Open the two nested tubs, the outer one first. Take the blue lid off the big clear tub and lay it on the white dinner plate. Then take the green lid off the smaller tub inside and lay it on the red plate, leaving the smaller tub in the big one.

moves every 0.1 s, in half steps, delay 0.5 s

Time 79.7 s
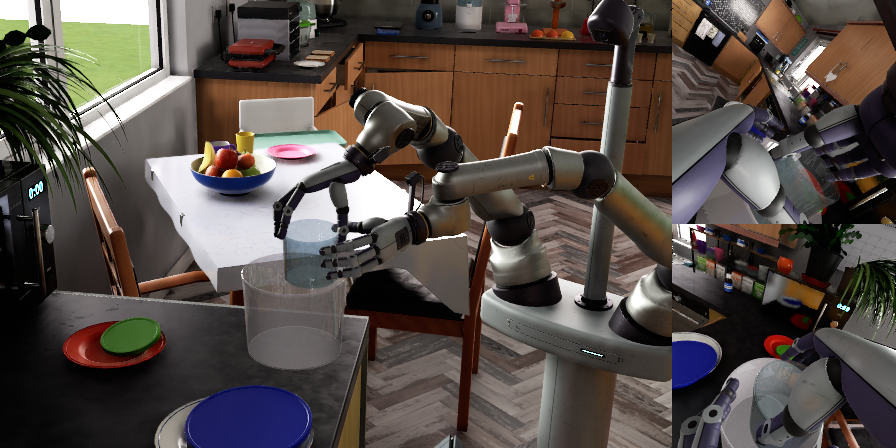C521 R494657650488594469401488500097t517499638i528609638m506616636r483612634 L503660652403519513513498599106t517521631i529377632m505377633r482376630

R485564493497500503500 L580514439492494491500
R494568495497500503500 L580514439493494489500
R497562500496500502500 L580514442493496489500
R499556502496500502500 L580514442492496491500
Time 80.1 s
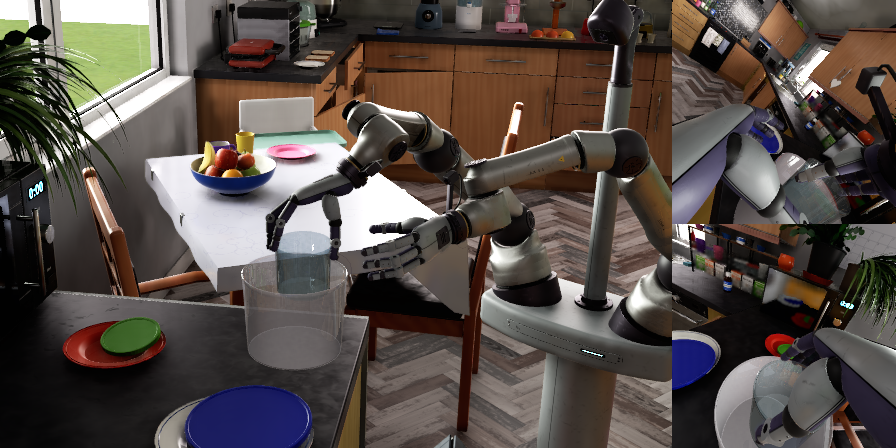C521 R490664648487594468401487500097t518499637i528609638m506616636r483612634 L522659645403522510511500599106t517521631i529377632m506377633r482376630

R500544500 L580516439492494491500
R500530500 L580514439492494491500
R500520500 L577512442492494491500
R500516500r500497501 L575512445492494491500
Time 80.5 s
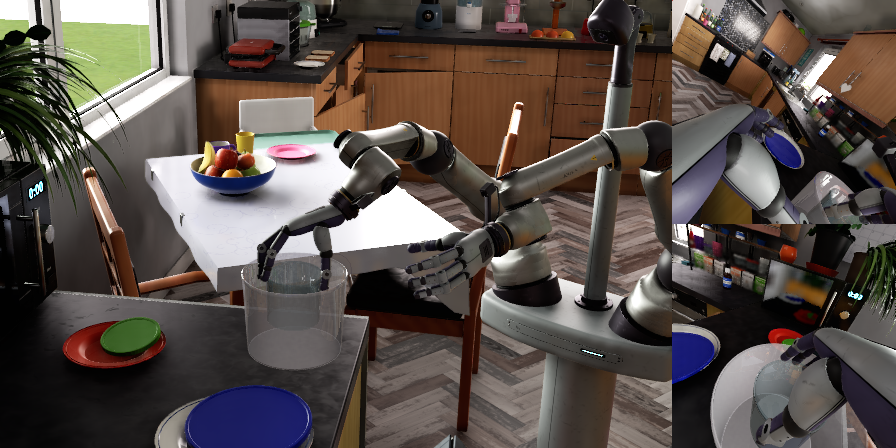C521 R486679646486593466401485500097t517499637i528609638m505616636r483612633 L540662632404529505507505600106t517521631i529377632m505377633r482376630

R500512500 L561512455494496492500
L543508468497496495500
L523504482
R500506500502500501500 L508502494498500499500
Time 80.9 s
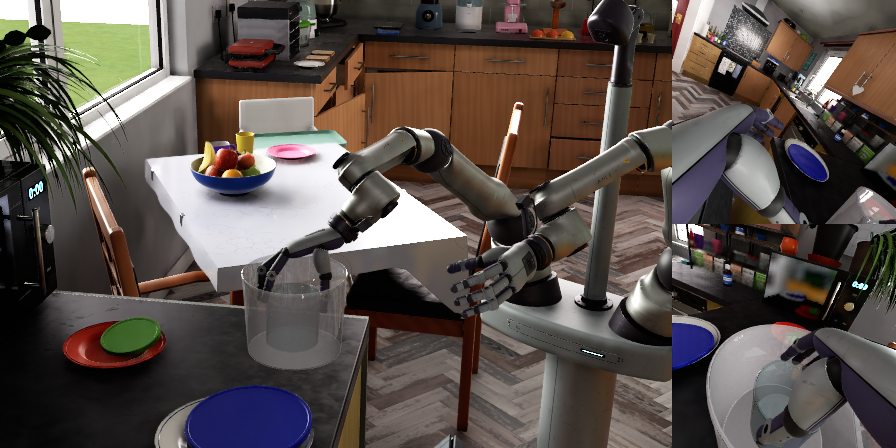C521 R486688646485592464401484501097t517499637i528609638m505616636r483612633 L557665618406535500504511599106t517521631i529377632m506377633r482376630

hold
hold
hold
hold
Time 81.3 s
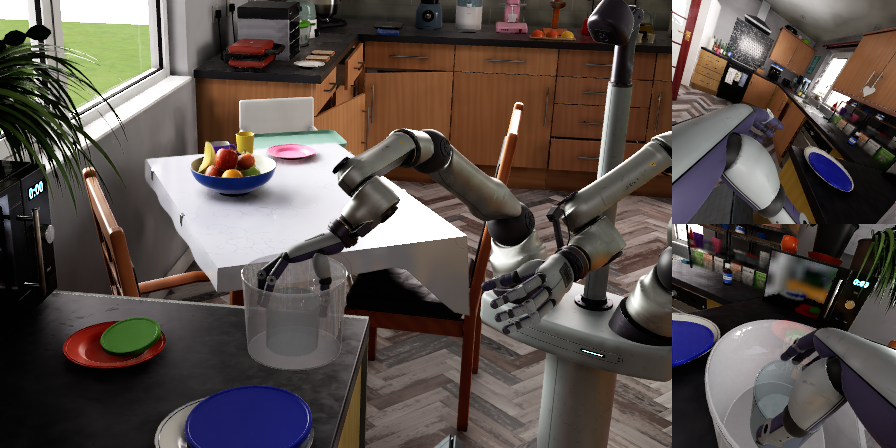C521 R486690646485592464401484501097t517499637i528609638m506616636r483612634 L571668608409540495502515599106t517521631i529377632m506377633r482376630

hold
hold
hold
hold
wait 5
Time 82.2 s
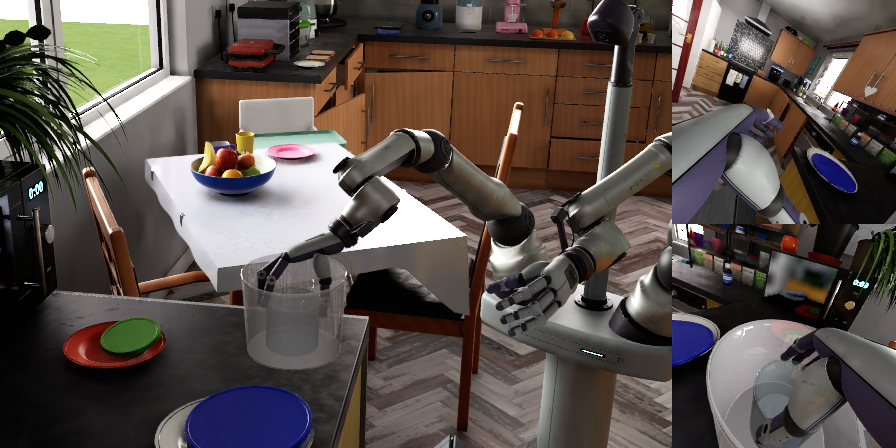C521 R486690646485592464401484501097t517499637i528609638m505616636r483612634 L572668607409541495502516599106t517521631i529377632m506377633r482376630

hold
hold
hold
hold
Rt498509501i500493501r500498500
hold
hold
hold
Ri500492502r500496501
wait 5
Ri500493501r500497501
Rt499504501i500497501r500499500
Rt500499500i500501500m500501500r500500499
Rm500501499r500501500
Rt500498500i500501500m500502499r500502500
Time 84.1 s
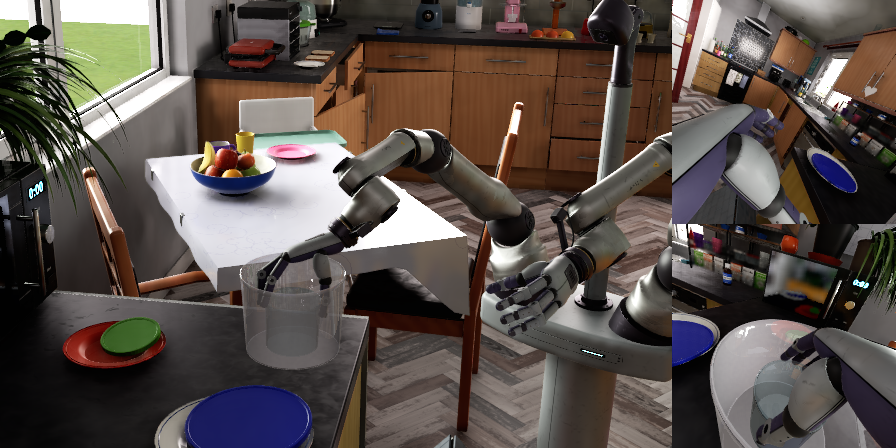C521 R486690646484592464401484501097t517499637i528609638m505616636r483612634 L572668607409541495502516599106t517521631i529377632m506377633r482376630

Rt500498500i500502500m500503498
Rt500496500m500504498r500503500
Rt500487496i501509496m500510494r499508497
Rt500487495m500508495r499509496
Rt500490496m500505498r499505498
Ri500502499m500500501
Rm500497503
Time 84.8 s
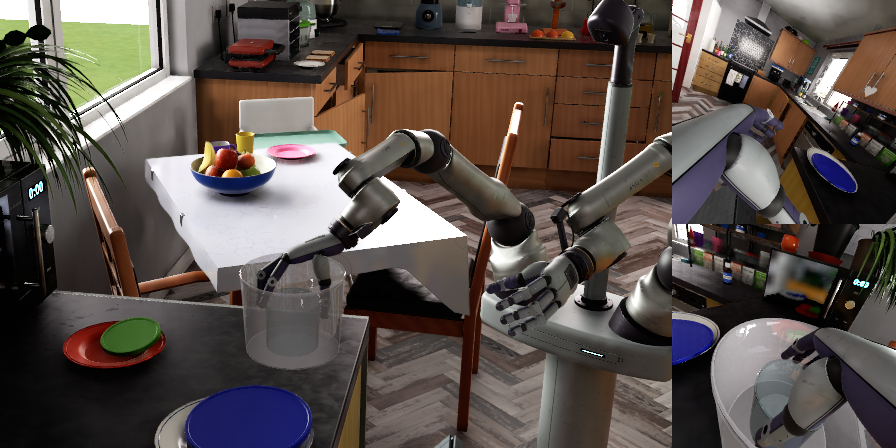C521 R486691646485592464401484501104t517496637i528613638m505619635r482615633 L572668607409541495502516599106t517521631i529377632m505377633r482376630

Rm500496503
Rm500496503
Rt500500499m500497502
hold
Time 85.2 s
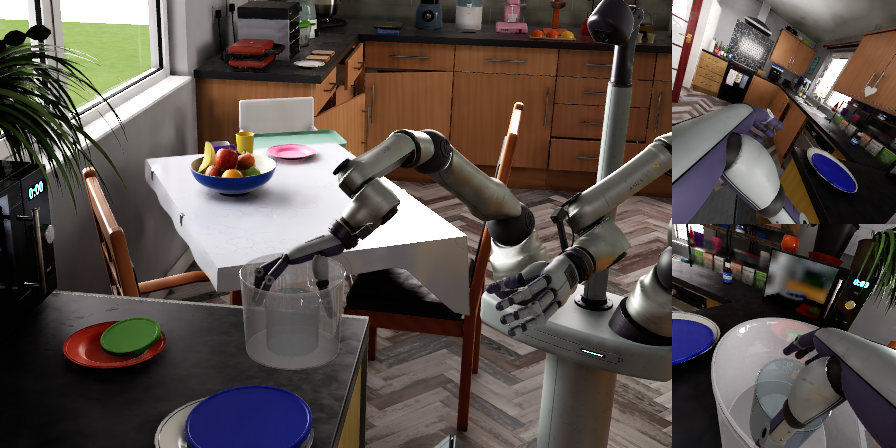C521 R486691646484592464401484501106t517482633i529621634m506627630r482623630 L572668607409541495502516599106t517521631i529377632m505377633r482376630

hold
R500488500
R500472500
R502454501
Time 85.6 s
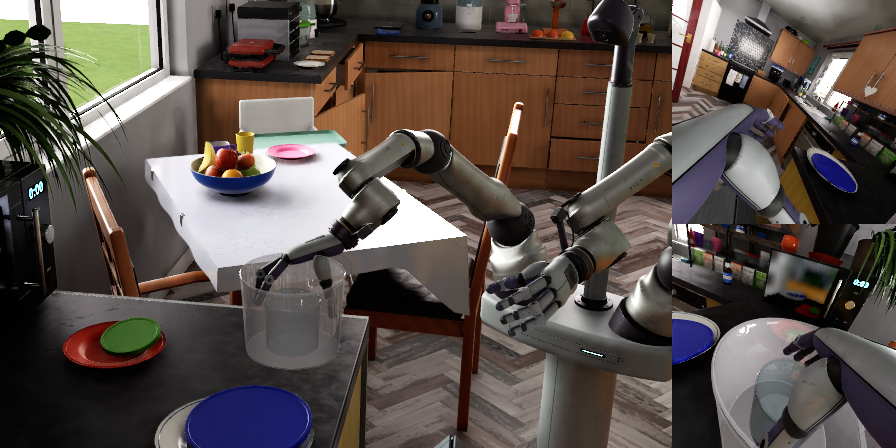C521 R486691646484592464401483501106t517481633i529621634m506623634r482622631 L572668607409541495502516599106t517521631i529377632m505377633r482376630

R503442503
R503428505
R506422508
R511424517499496507500
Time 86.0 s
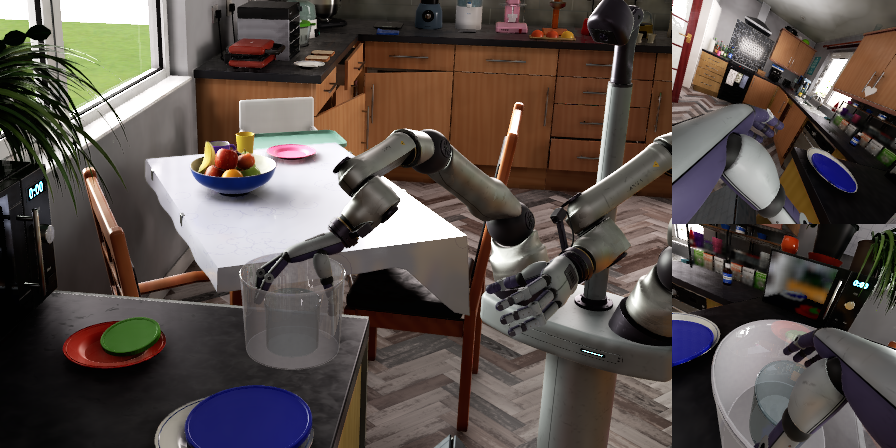C521 R486689646484592464401483501106t517482632i529621634m506622635r482622631 L572668607409541495502516599106t517521631i529377632m505377633r482376630

R516432531499492517500
R516448543498490524500
R519468549500488528500
R519480552500486531500
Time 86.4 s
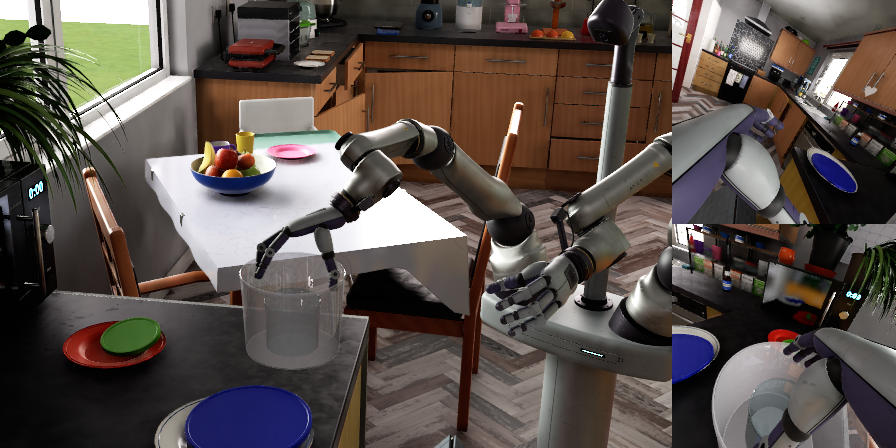C521 R487675647484592464401483501106t517482632i529621634m506622635r482622631 L572668607409541495502516599106t517521631i529377632m506377633r482376630

R520482551499484533500
R520482551500484531500
R519484552500486531500
R517484551500486531500
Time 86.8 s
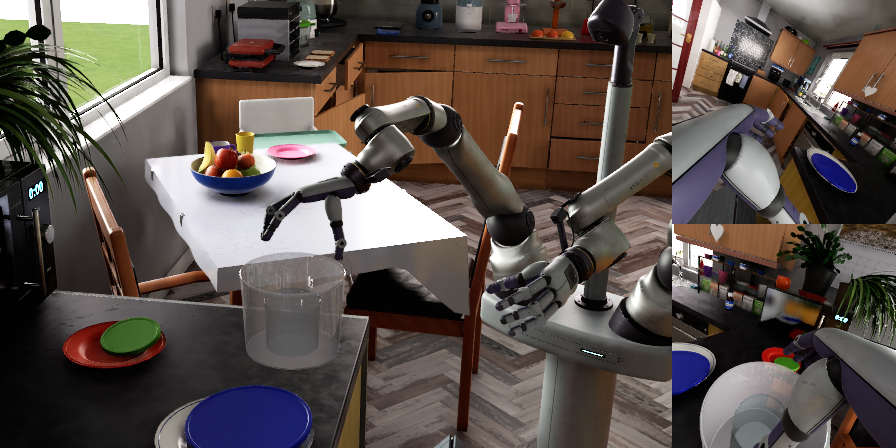C521 R490662654474589462405470495106t517482632i529621634m505622635r482622631 L572668607409541495502516599106t517521631i529377632m505377633r482376630

R519484549500486531500
R515486544498490527500
R510490532499492520500
R506494518501494511500
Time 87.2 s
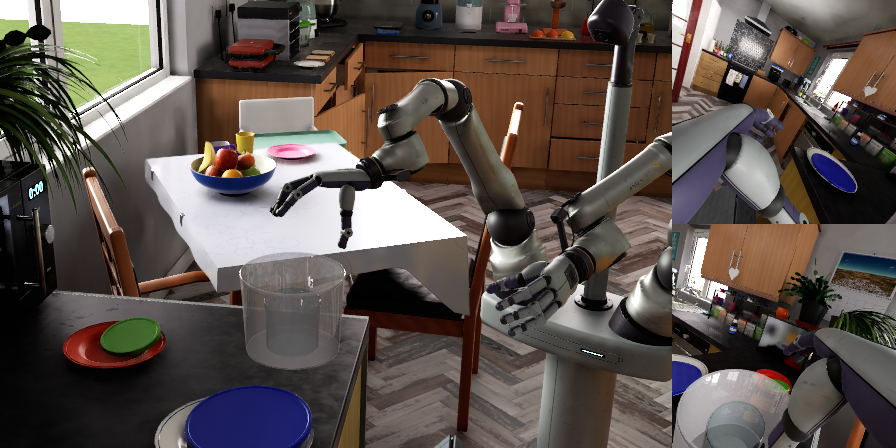C521 R493658665457580457416447485106t517482632i529621634m505622635r482622631 L572668607409541495502516599106t517521631i529377632m506377633r482376630

hold
hold
hold
hold
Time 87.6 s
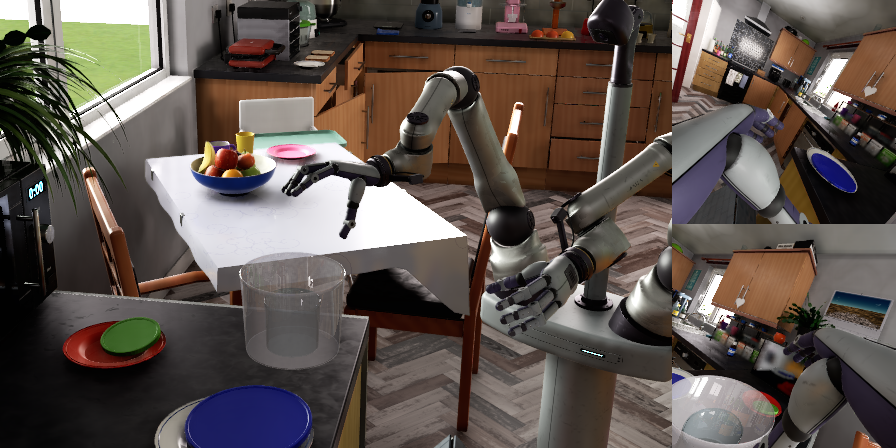C521 R496654675446569452432431478106t517482632i529621634m506622635r482622631 L572668607409541495502516599106t517521631i529377632m505377633r482376630

hold
hold
hold
hold
R500500500499500502500
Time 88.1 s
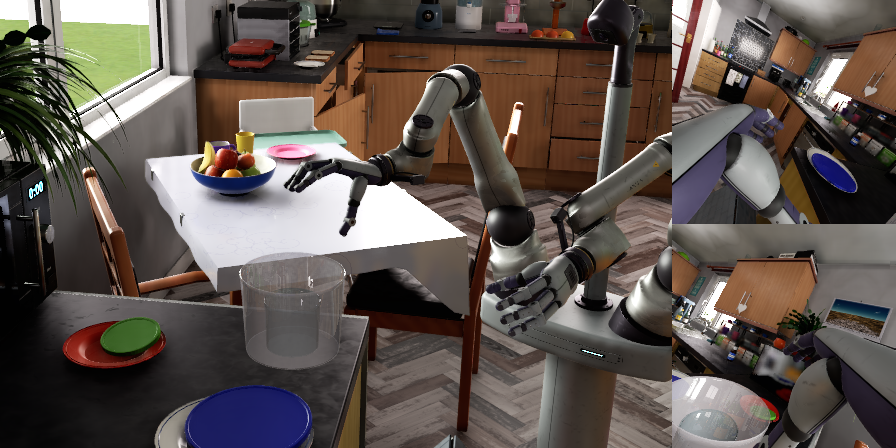C521 R497654677444567451434428476106t517482632i529621634m505622635r482622631 L572668607409541495502516599106t517521631i529377632m505377633r482376630

hold
hold
hold
hold
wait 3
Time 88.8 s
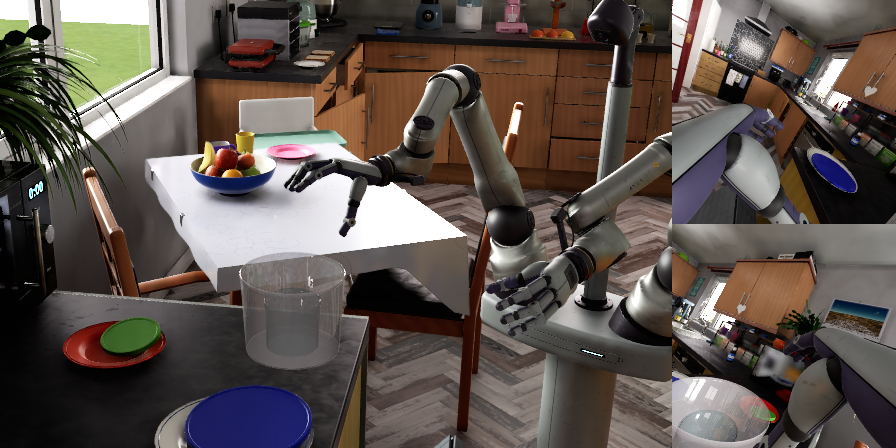C521 R497654677444567451435428477106t517482632i529621634m506622635r482622631 L572668607409541495502516599106t517521631i529377632m505377633r482376630

hold
hold
hold
hold
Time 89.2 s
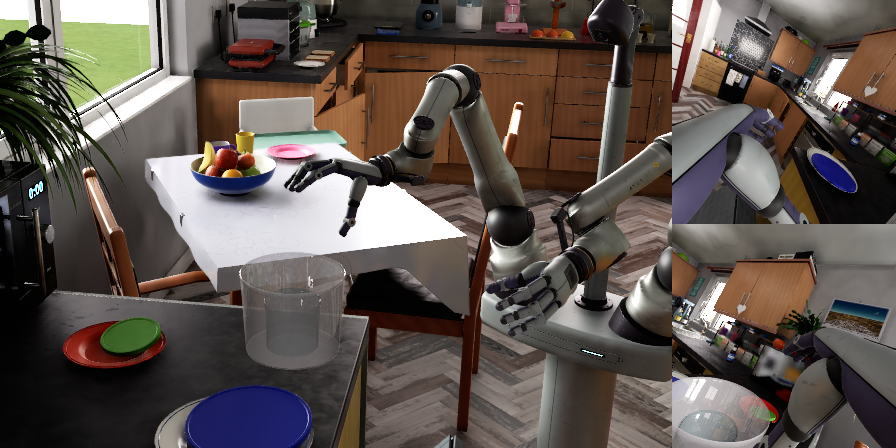C521 R497654677444567451435428477106t517482632i529621634m505622635r482622631 L572668607409541495502516599106t517521631i529377632m505377633r482376630

done
